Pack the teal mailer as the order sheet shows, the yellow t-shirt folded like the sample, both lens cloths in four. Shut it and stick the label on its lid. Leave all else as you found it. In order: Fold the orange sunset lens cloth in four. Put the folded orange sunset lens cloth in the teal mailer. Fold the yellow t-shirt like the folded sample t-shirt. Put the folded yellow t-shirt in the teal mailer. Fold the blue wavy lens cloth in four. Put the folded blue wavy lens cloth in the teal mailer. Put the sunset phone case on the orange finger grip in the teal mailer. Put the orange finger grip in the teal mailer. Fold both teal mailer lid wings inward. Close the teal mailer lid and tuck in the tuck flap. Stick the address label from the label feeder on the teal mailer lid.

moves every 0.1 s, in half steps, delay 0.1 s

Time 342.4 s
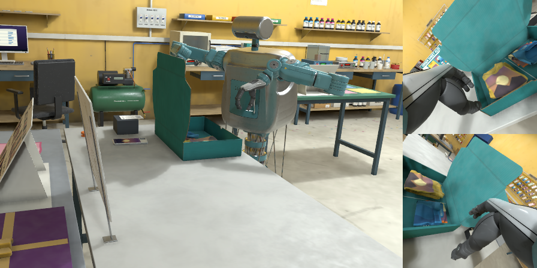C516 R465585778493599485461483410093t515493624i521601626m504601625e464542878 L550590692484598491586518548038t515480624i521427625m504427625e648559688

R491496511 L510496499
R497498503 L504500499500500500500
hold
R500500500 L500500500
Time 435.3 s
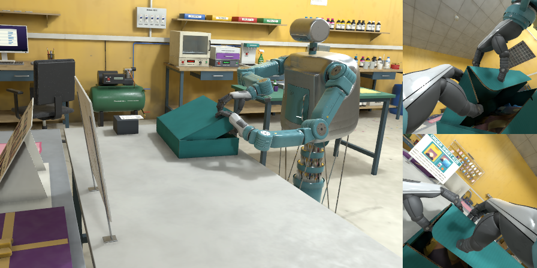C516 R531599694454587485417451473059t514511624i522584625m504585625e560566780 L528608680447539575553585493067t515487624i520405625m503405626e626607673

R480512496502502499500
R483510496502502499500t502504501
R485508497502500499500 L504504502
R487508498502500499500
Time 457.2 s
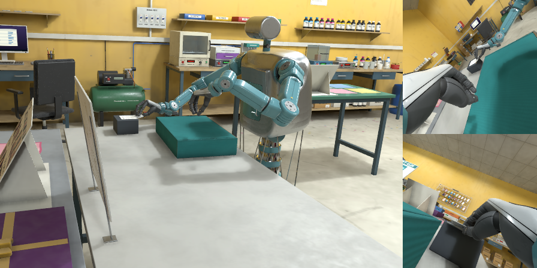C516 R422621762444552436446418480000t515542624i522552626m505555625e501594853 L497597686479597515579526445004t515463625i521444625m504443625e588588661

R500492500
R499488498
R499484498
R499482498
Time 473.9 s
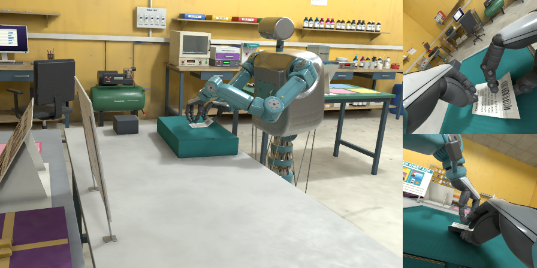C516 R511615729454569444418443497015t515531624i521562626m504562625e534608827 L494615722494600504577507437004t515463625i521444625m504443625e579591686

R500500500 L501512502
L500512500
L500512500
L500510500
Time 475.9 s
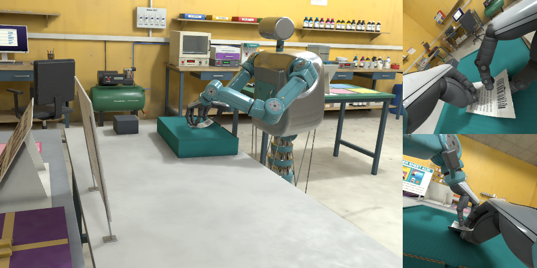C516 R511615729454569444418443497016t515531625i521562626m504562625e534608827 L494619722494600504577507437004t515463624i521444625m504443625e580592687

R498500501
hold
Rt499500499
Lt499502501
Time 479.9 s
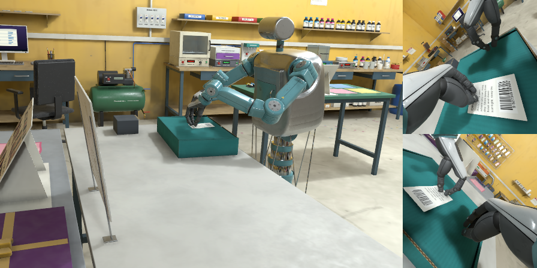C516 R498614758487599491413484453004t515537624i521556625m504556625e519594843 L494619722494600505577507437004t515463625i521444625m504443625e580592687

R495522504502500499500
R496522501502500499500
R497518500503500500500 Lt498501500
R498514501
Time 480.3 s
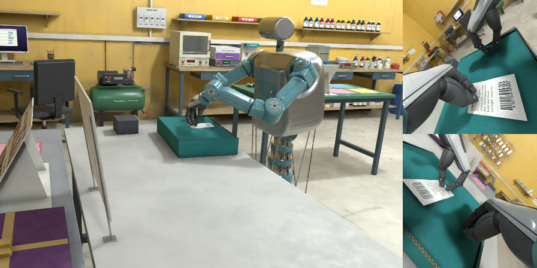C516 R497618759488599493413486453004t515537624i521556625m504556625e520595845 L494619722494600505577507437004t515463625i521444625m504443625e580592687

Lt498501499
L499506498
R499506498
hold
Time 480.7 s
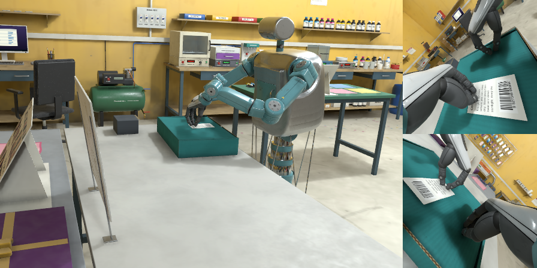C516 R497619759487599493413485453003t515538624i521556625m504556625e520596845 L494619722494600504577507437004t515463624i521444625m504443625e580592687

Lt499501501
L502504499
Rt500499500 L508504501
L514506504
Rt500499501 L518504506
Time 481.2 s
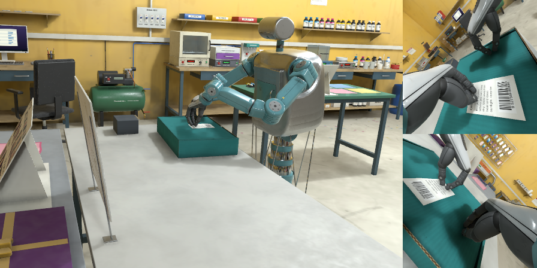C516 R497619759487599493413485453004t515537624i521556625m504556625e520596845 L495619722494600504577507437003t513462624i521444625m504443625e580592687

L521504506t501503501
L524504506t502503501
L521506506
R498508501 L517506504t503503501
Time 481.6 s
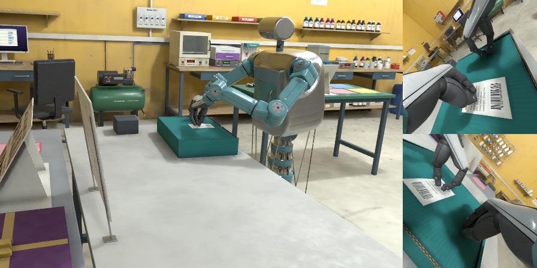C516 R497619759487599493413485453004t515537625i521556625m504556625e520596845 L499619724494600504577507437003t513462624i521444625m504443625e583594685

L511506504
Lt503504501
hold
Rt501499500
Lt502503501
L503504500
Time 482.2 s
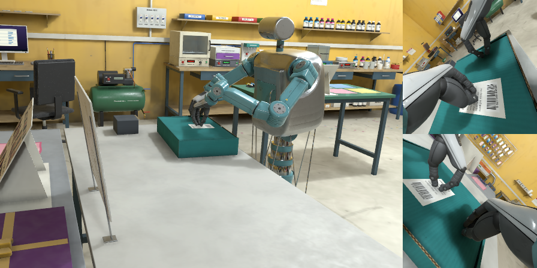C516 R497619759487599493413485453004t515537625i521556625m504556625e520596845 L501619724494600504577507437004t515463624i521444625m504443625e585595684

L511506504t502503501
L522506507500498500500
Rt500499500 L532506510500496500500
L539506512502494499500
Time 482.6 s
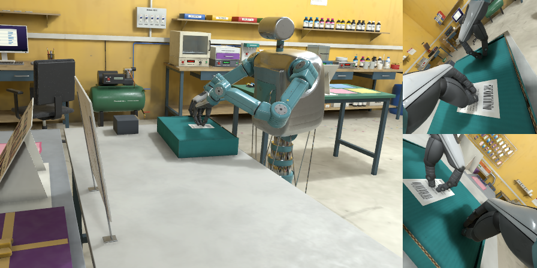C516 R497619759487599493413485453004t515537624i521556625m504556625e520596845 L504619725494600504578508437004t515463624i521444625m504443625e587595684

L541508515502494499500
L539508514499494498500
L532508510499494498500e524524506
L524508503t501503501e519530516
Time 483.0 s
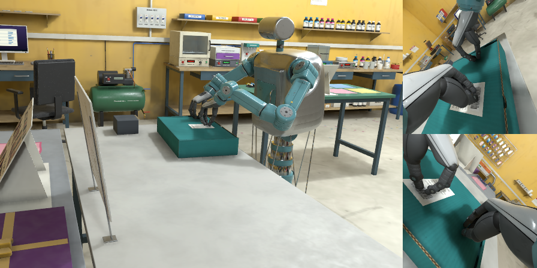C516 R497619759487599493413485453004t515537624i521556625m504556625e520596845 L512619728493600504580507441004t516463624i521444625m504443625e593598682

L518506493502498499500e518520509
L513506481
L512506474
L509506474t499505501
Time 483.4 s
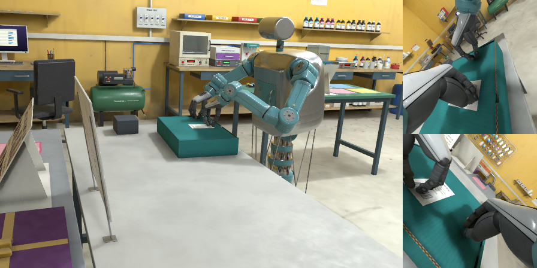C516 R497619759487599493413485453004t515537624i521556625m504556625e520596845 L515619726494600504581508442003t517462624i521444625m504443625e596601683

Rt500498500 L499506480
L488506486t498505501
L476506487499502498500t497505501
L466506484t496504501
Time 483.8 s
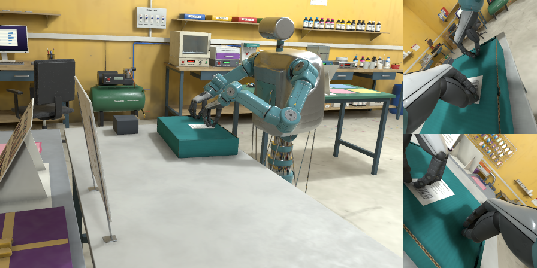C516 R497619759487599493413485453004t515537624i521556625m504556625e520596845 L514619723494600504581508442005t518464625i521444625m504443625e597600681

L459506482500502500500t495503501
Rt499499501 L453506482500502500500t495501500
L449506480t494500500
L449506480498502501500t495499500
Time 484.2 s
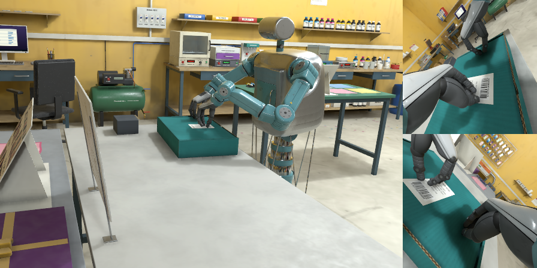C516 R497619759487599493413485453004t515537624i521556625m504556625e520596845 L506619720495600504580507441007t516466625i521444625m504443625e591598683

Rt500498501 L453506482t495499500
L460506484500502500500t496498499
L470508489500502500500t497498499
L478506495t498498499
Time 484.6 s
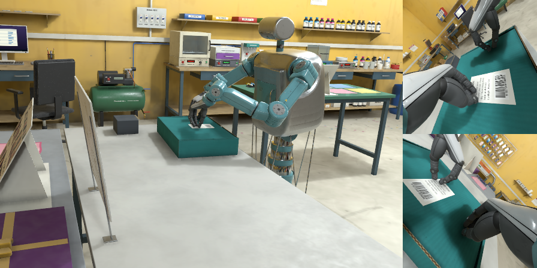C516 R497619759487599493413485453004t515537624i521556625m504556625e520596845 L497619717495600504579507440006t513464625i521444625m504443625e584595686

L485506507
L486506520t500499499
L484506534
L482506541t502498500
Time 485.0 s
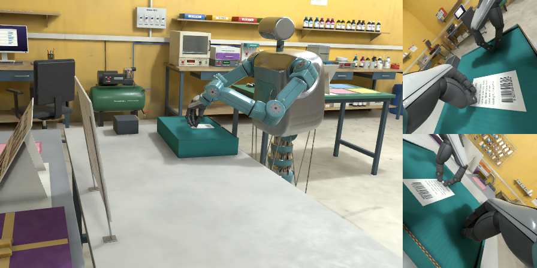C516 R497619759487599493413485453004t515537624i521556625m504556625e520596845 L494619719495600504579507439005t511464624i521444625m504443625e581594688

L483506538t503498500
L488506529
L498506520t504499500
L509506511
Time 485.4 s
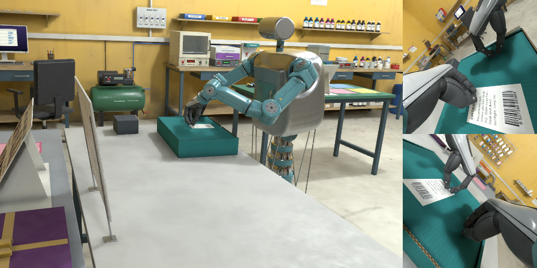C516 R497619759487599493413485453004t515537624i521556625m504556625e520596845 L492619726494600504579507439004t513462624i521444625m504443625e577595692

L521506509t504500501
L532506510500498500500
L540506513
L545506516502498499500t503502501
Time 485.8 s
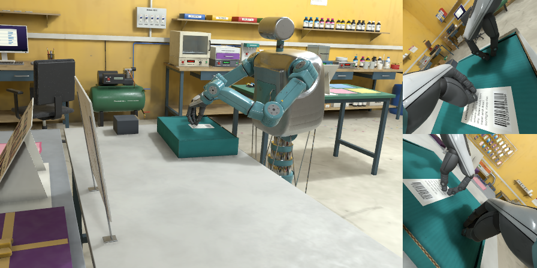C516 R497619759487599493413485453004t515537625i521556625m504556625e520596845 L496619728494600504580507440002t515460624i521444625m504443625e580596691

L547506515502498499500t502504501
L547506515502498499500
L544506515t501505501e531522497
L540506513499498498500t501505501e528522502
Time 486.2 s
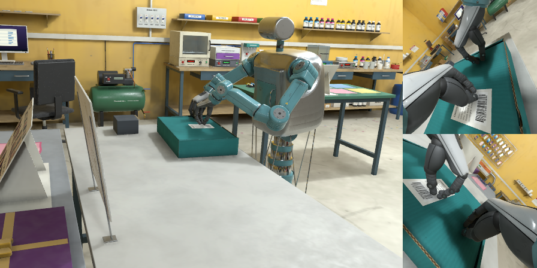C516 R497619759487599493413485453004t515537625i521556625m504556625e520596845 L506619731494600504580508441002t516460624i521444625m504443625e587600688

L532508510t501505501e522520505
L524506506e518518509
L514506504502498499500t501505501
hold
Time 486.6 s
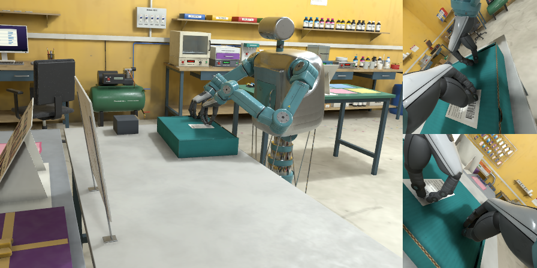C516 R497619759487599493413485453004t515537625i521556625m504556625e520596845 L512619733493600504581507442003t516461624i521444625m504443625e591604689

Lt501505501
hold
Rt499498500 Lt500505501
R500502500t499492500i500506500m500505500 L502502499t500511501i500494500m500494500
R500494500t499485500i500511500m500511500 L502492496501500502500t500519501i500488500m500488500
R498482501498500504500t500477499i500516500m500514500 L503480495504500505500t501526500i500484500m500486500e506504500
R501470502495500507500t500478499i500518500m500518500 L503470495506498508500t500519499i500482500m500485500e505508503
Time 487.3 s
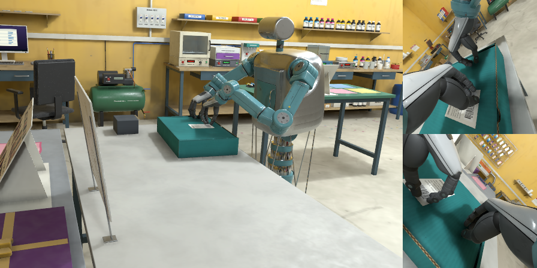C516 R497618759487599493413486453015t515531624i521561625m504561625e520595845 L512619733493600504581508442018t516471625i521439625m504438625e592605689

R500464503495500507500t501484500i500518500m500517500e490486503 L503466497506498510500t499513499i500482500m500483500e505506503
R500466503497500505500t500486500i500518500m500518500e490484501 L502466496506498510500t499511500i500482500m500482500e504504502
R500470503497500505500t500486501i500517500m500518500e493486504 L503470495505498509500t499513500i500482500m500481500e505506506
R500474506497498505500t500484500i500517500m500518500 L505474490504494507500t500513501i500482500m500481500e505512512
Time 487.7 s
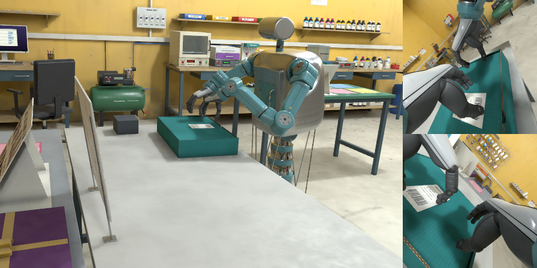C516 R497612760483598491414480453060t515508624i521584625m504583625e518593845 L512612732487599509581516444061t515492624i521416625m504417626e593606690

R496474508497496505500t500484499i500513500m500518500 L507476486504492507500t500516499i500485499m500482500e506514513
R495476512497496505500 L509476479502492506500e509512511
R495476515495496507500i500506499 L511476472502492506500i500496499e514510504
R493476519495496507500 L514476470504490507500e517508499
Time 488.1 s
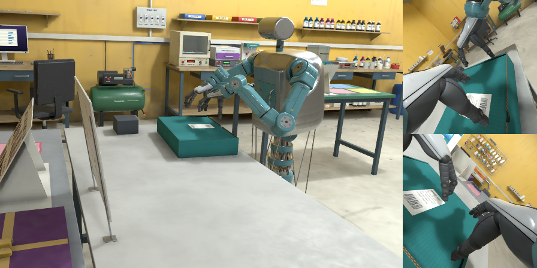C516 R496606761479597488416476452096t515489623i521602625m504605626e517591847 L514606729481598511583522448096t515510624i521395625m504395626e595608692

R490478522497496505500 L517478464504490507500e520510499
R488478523497494505500 L518476459504490507500e516514507
R489476525495494507500 L518478456504490507500e514516514
R488476529495496507500 L519478455502490509500e511516517
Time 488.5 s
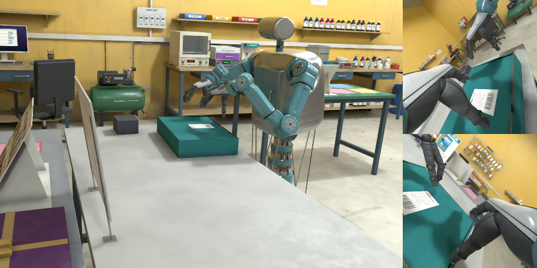C516 R494601765475596484419471450096t515488623i521604625m504606626e516589853 L517601722475596512585528455096t515512623i521395624m504394626e598611692

R486478530495496507500 L520478452502490509500e515512511
R486480530495494507500 L521480451504490507500
R486480530495494507500 L523480449504490507500
R486480530497496505500 L523480449504490507500
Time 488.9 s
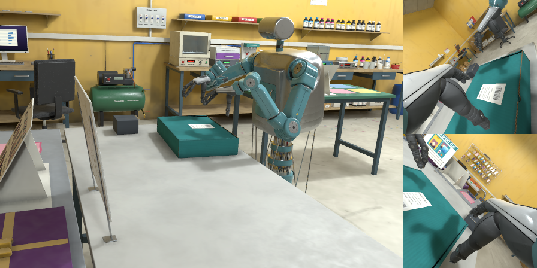C516 R491596771471593480422464448096t515488623i521604625m504606626e517587862 L520596712468594513586534462096t515512623i521395624m504394626e602613694

R485480529497496505500 L520480449504492507500
R486482527497496505500 L520482449502492506500
R488484529495496507500 L520484452502492506500
R489484528497496505500 L519486455502492506500
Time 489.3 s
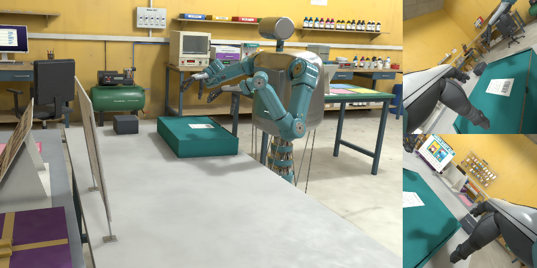C516 R488592778468592476426460447096t515488623i521604625m504606626e518585871 L524592701462592513586540468096t515512623i521395624m504394626e607612691

R488486526497496505500 L519486458502492506500
R488488523497496505500 L516488460502492506500
R490488522 L514488464501494504500
R491490518497498503500 L512490471501496504500
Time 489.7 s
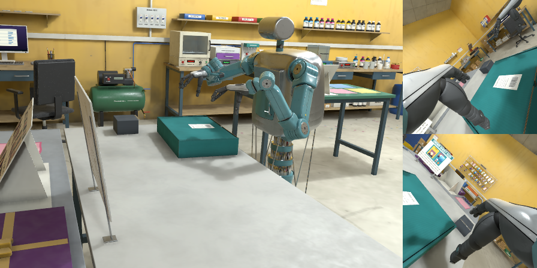C516 R486589783465589473429455445096t515488623i521604625m504606626e521582879 L528589692457590513586544474096t515512623i521395624m504394626e611612689

R493492514497498503500 L511492475501496504500
R493494511 L507494481
R496496508 L505496488501498502500
L503498495500498500500
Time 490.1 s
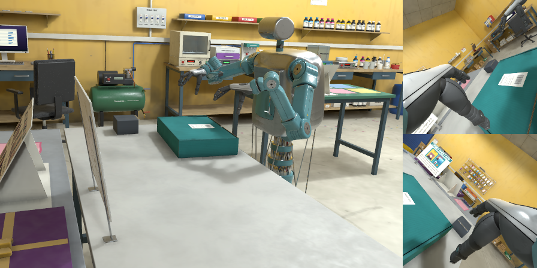C516 R485587786464588471430453445096t515488623i521604625m504606626e522581883 L530587686455588512585547477096t515512623i521395624m504394626e612612688

L500500500
hold
hold
hold
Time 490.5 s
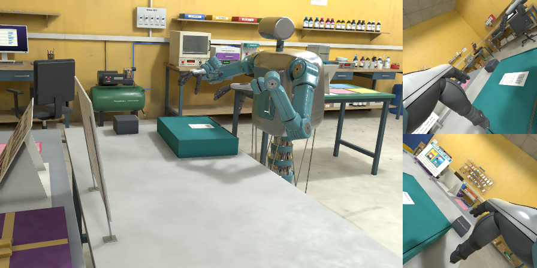C516 R484587787463588471430453445096t515488623i521604625m504606626e522580883 L530587686454588512585547478096t515512623i521395624m504394626e613612688

hold
hold
hold
hold
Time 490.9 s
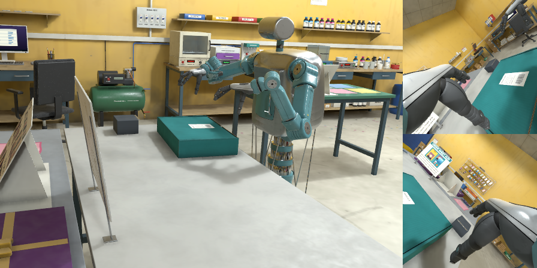C516 R484587787463589471430453445096t515488623i521604625m504606626e522581883 L530587686455588512585547478096t515512623i521395624m504394626e613612688

hold
hold
